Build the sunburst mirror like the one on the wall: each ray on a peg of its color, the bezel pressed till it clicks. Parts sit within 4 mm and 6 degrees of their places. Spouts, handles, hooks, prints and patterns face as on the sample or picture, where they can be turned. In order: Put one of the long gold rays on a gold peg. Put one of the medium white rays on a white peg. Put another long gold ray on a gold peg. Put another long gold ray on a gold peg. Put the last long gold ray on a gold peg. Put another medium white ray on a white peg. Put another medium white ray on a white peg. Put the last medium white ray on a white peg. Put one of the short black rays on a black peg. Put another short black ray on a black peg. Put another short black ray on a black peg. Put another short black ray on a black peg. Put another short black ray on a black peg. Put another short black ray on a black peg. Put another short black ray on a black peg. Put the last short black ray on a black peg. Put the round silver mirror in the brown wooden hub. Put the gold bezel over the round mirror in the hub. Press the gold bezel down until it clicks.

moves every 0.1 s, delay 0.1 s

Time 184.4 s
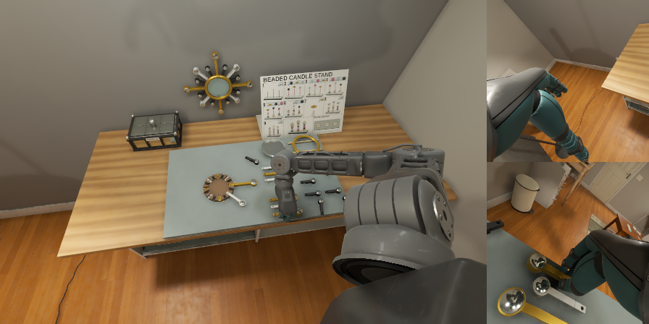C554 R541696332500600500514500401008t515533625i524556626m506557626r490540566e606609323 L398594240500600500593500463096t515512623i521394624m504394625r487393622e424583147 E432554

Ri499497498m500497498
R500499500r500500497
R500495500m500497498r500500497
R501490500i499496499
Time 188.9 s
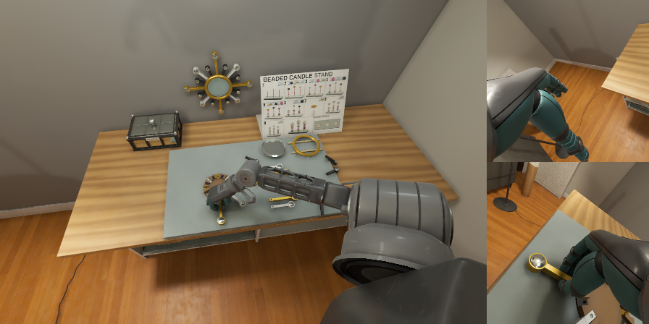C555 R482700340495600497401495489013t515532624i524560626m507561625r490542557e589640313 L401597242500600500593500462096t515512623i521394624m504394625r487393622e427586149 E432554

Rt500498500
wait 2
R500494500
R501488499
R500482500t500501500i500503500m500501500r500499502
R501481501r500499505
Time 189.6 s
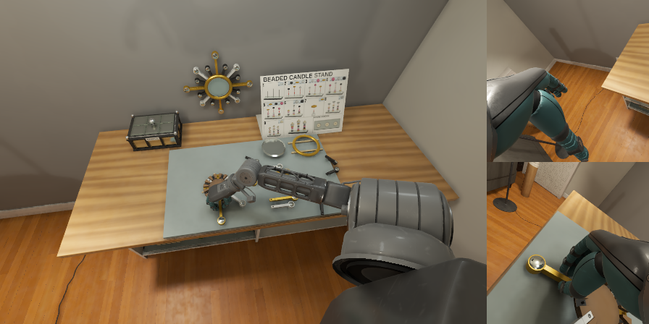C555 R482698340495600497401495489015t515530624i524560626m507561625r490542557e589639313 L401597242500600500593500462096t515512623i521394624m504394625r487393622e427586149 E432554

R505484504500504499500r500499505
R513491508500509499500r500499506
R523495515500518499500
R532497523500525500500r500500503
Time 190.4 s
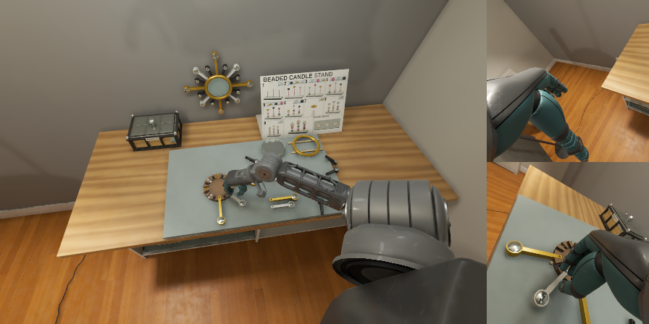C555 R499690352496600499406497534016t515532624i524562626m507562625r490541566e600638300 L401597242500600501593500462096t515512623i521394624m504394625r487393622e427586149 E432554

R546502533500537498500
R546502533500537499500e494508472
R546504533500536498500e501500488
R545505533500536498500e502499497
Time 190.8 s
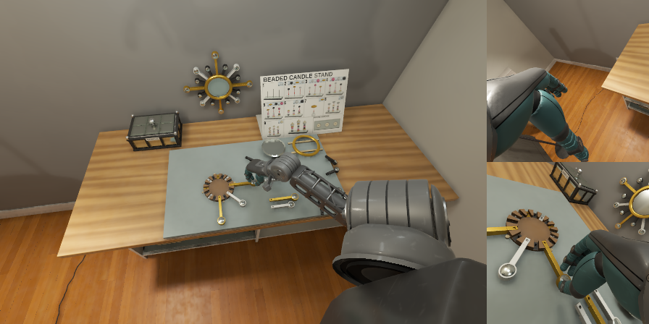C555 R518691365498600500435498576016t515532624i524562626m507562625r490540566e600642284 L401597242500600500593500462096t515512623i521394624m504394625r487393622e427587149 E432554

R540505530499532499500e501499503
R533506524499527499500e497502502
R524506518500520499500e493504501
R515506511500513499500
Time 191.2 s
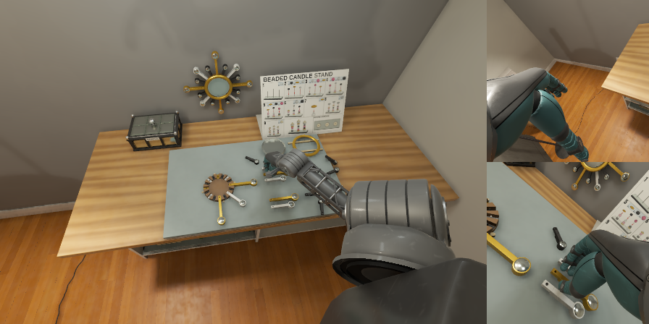C555 R535693377499600500475500597016t515532624i524562626m507562625r490540566e600642284 L401597242500600500593500462096t515512623i521394624m504394625r487393622e427586149 E432554

R507504505
hold
R500500501500500500500
R499500500
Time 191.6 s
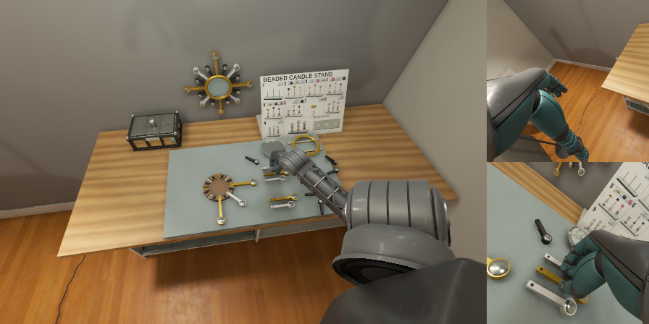C555 R539694380500600500486500599016t515532624i524562626m507562625r490540566e598643283 L401597242500600500593500462096t515512623i521394624m504394625r487393622e427586149 E432554

hold
R499503500
R499508501
R499511501
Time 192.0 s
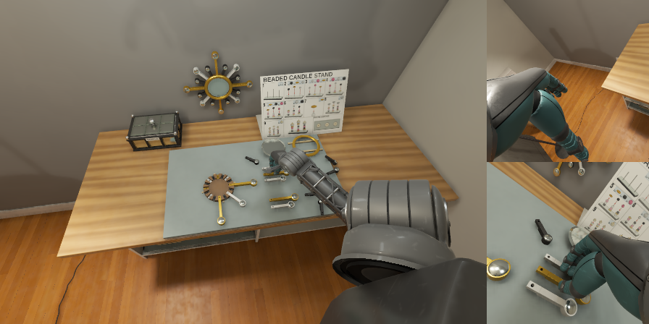C555 R539695380500600500486500599016t515532624i524562626m507562625r490540566e598643283 L401597242500600500593500462096t515512623i521394624m504394625r487393622e427586149 E432554

R500511501
R500510500
R500507500e503498503
R500507499t500504500i500494499m500497501e505496504
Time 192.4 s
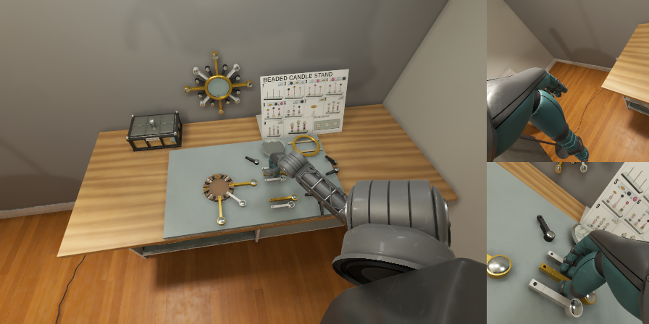C554 R534695379500600500486500599014t515532624i524562626m506559624r490540566e593640282 L398594240500600501593500463096t515512623i521394624m504394625r487393622e424583147 E432554

Ri500494500e504497504
Ri500495500m500499502
Rt500499500i500495500m500505502
R501504498i500494500
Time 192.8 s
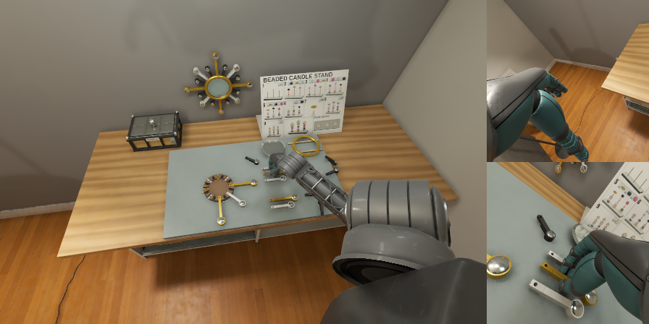C554 R534695379500600501486499599007t515533624i524556626m506555624r490540566e595639283 L398594240500600501593500463096t515512623i521394624m504394625r487393622e424583147 E432554

Rt501505499i499498499m500501501
Rt501510497i499498498m500499500r500500498
Rt501512497m500498500r500500497
R501501499t501510498i499496499r500500497
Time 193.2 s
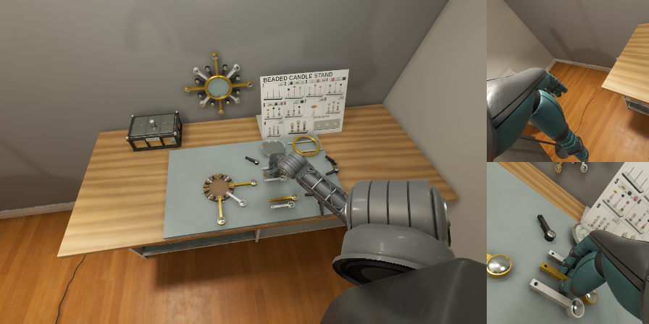C554 R534695379500600501486499599006t515533624i524555625m506554624r490540565e595639283 L398594240500600501593500463096t515512623i521394624m504394625r487393622e424583147 E432554

R501496499i499496499r500500497
R501490499i499495498r500500497
R500482500t500508498m500496499r500500497
R497481501500498500500
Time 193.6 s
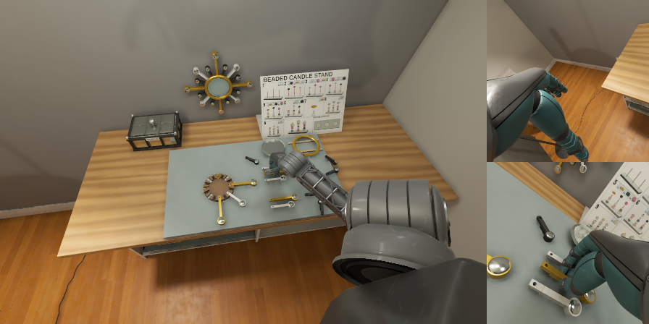C555 R539697380500600500486500599006t515534625i524555626m506556625r490540561e599643285 L401597242500600500593500462096t515512623i521394624m504394625r487393622e427586149 E432554

R491485501500494499500m499496498r500501497
R481489502499487499500
R469491503498478498500
R459492505498471498500t501508497i499496499r500501498
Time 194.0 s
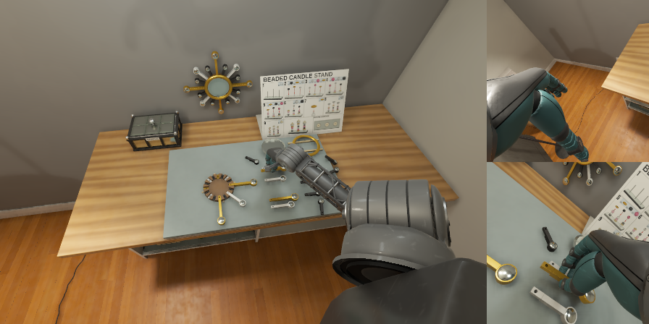C554 R529687379501600499474501596006t514534625i524555625m506555625r490541558e597637287 L398594240500600500593500463096t515512623i521394624m504394625r487393622e424583147 E432554

R453494505498466498500
R449496504498464498500
R448497504499464497500
R447499504499464497500
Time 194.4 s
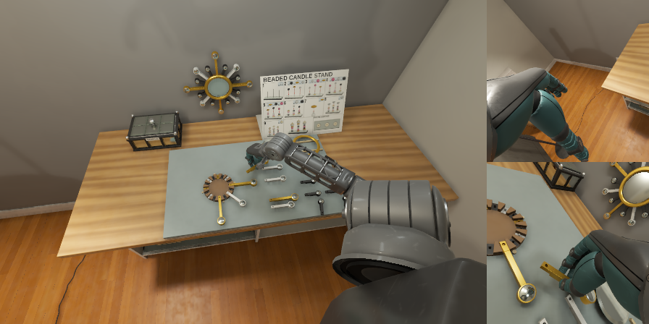C554 R510685381506600498433505574006t515534624i524555626m506555625r490542556e597631306 L398594240500600500593500463096t515512623i521394624m504394625r487393622e424583147 E432554

R447501504500463497500
R447503504500463497500
R448504504501463497500
R451506504501466497500
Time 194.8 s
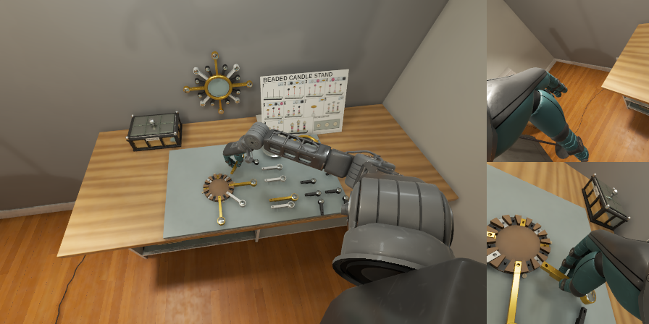C554 R489686383511599502406510531006t514534624i524555626m506555625r490542556e585624328 L398594240500600500593500463096t515512623i521394624m504394625r487393622e424583147 E432554

R457507503501470498500
R466508502501477498500
R477508500501484499500
R487507500501490500500
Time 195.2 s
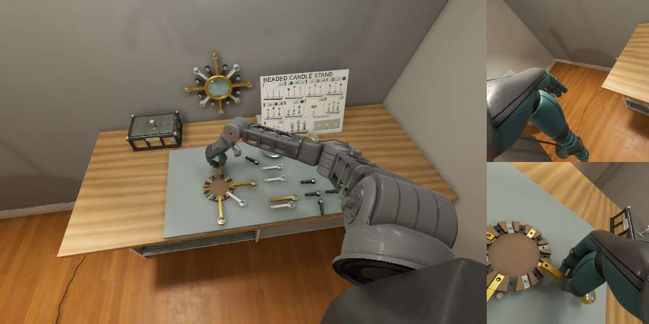C554 R474689385513599508401514494006t514534624i524555626m506555625r490542556e567622338 L398594240500600500593500463096t515512623i521394624m504394625r487393622e424583147 E432554

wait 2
R500500500
hold
R500501500t501508498m500496498r500501500
R500503499503500503500
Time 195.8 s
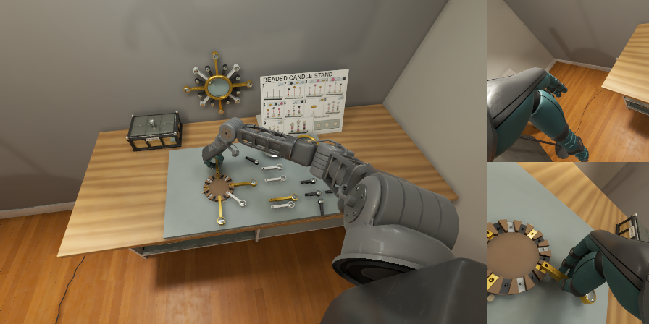C554 R471690385512599509402513488006t514534624i524555626m506555625r490542556e562623338 L398594240500600500593500463096t515512623i521394624m504394625r487393622e424583147 E432554

R501506499506500505500
R501508498505500504500
R500506499502500502500
R497503500
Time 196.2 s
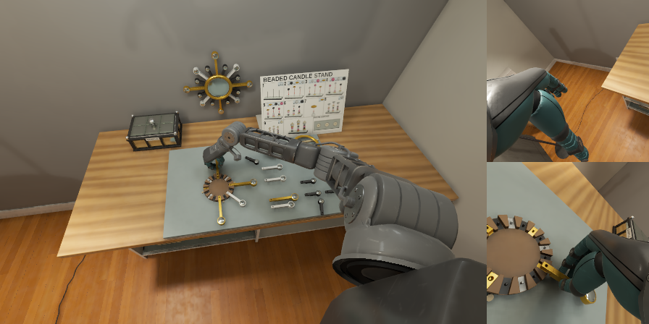C554 R472692384508599514401510489006t515534624i524555626m506555624r490543556e565624336 L398594240500600500593500463096t515512623i521394624m504394625r487393622e424583147 E432554

R497502500499500501500
R499503500498499504500
R502504501497499507500
R504506502495500509500
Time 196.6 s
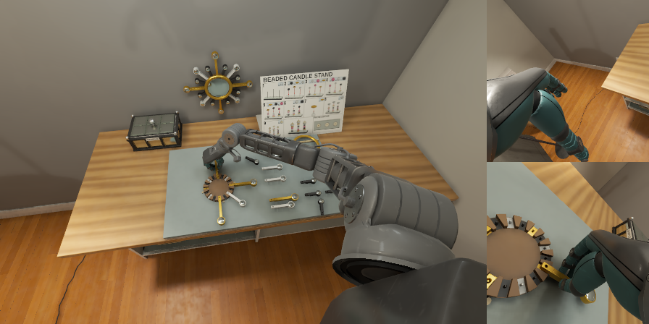C554 R470693384505599514401507488006t514534624i524554625m506555624r490543556e564625336 L398594240500600500593500463096t515512623i521394624m504394625r487393622e424583147 E432554

R503507502493500508500t501506498i499498499
R501505501495500506500t500502500i500499500m500499500
Rt500499500i500501500m500501500
Rt500497500i500503500m500504500
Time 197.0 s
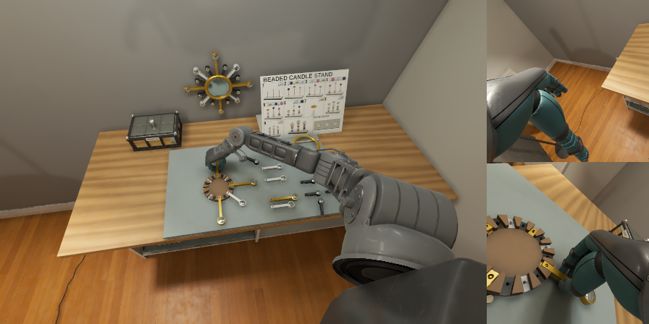C554 R471696385494600506401495488007t515533624i524555626m506555625r490543556e565627333 L398594240500600500593500463096t515512623i521394624m504394625r487393622e424583147 E432554

Rt500496500i500504500m500504500
R500500500i500503500
Rt500501500i500505500m500503500r500498504
Rr500497506
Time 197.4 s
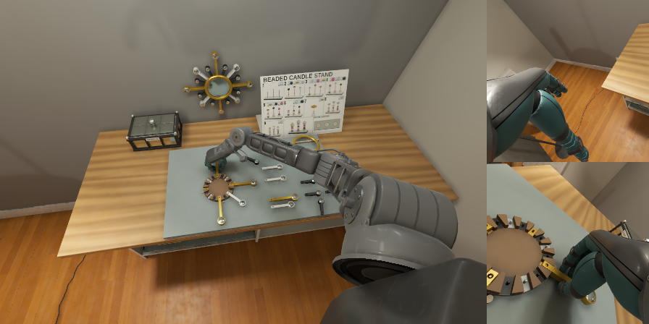C554 R471696385494600506401494488014t514529624i524559626m506559625r490543556e565628333 L398594240500600500593500463096t515512623i521394624m504394625r487393622e424583147 E432554

Rm500502501r500498507
Rr500499506
hold
hold
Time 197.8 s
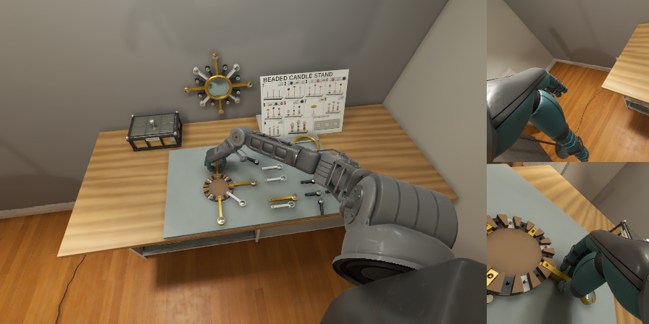C554 R471696385494600506401494488016t515531624i524563626m506562625r490540564e565628333 L398594240500600500593500463096t515512623i521394624m504394625r487393622e424583147 E432554

R500494500r500500501
R500488500
R501482500
R502481500500499499500
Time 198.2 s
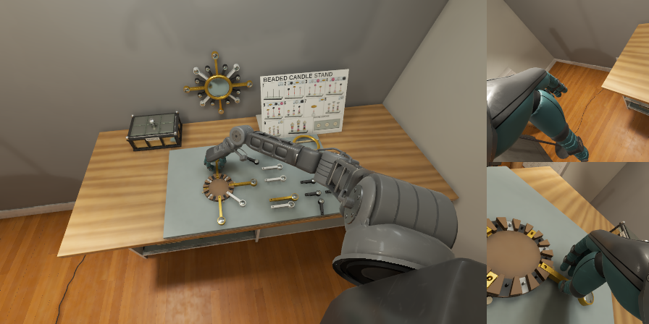C554 R471693385494600506401494488016t515531624i524563626m506562626r490540566e566627334 L398594240500600500593500463096t515512623i521394624m504394625r487393622e424583147 E432554

R507485497499496499500
R514490493499491500500
R528496486499482500500
R540497479499474499500
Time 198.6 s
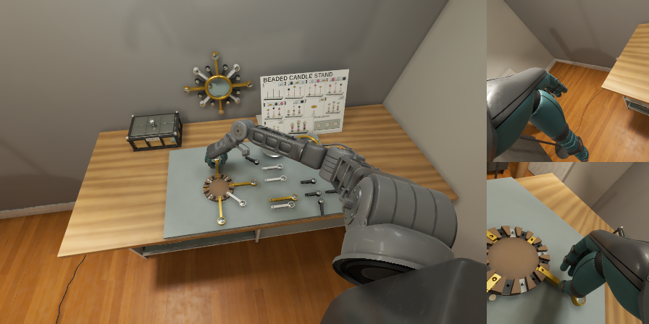C554 R474687383494600505402495482016t514531624i524563626m506562626r490540566e570624335 L398594240500600501593500463096t515512623i521394624m504394625r487393622e424583147 E432554

R549498475499468498500
R553498472499464498500
R556500471499462498500
R557501470500462498500
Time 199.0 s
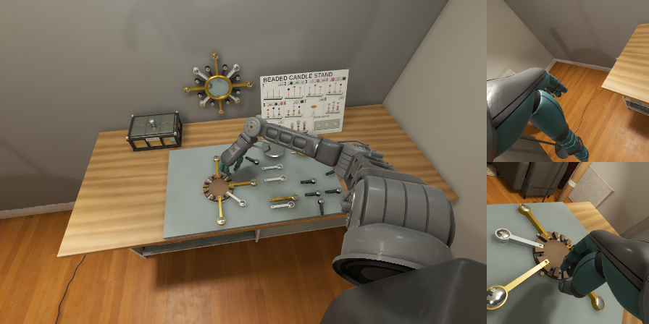C554 R492686373494600502417496444016t514531624i524563626m506562626r490540566e580620335 L398594240500600501593500463096t515512623i521394624m504394625r487393622e424583147 E432554

R557502470500462498500
R556503469500462497500
R556504470500462497500
R555505471500463498500
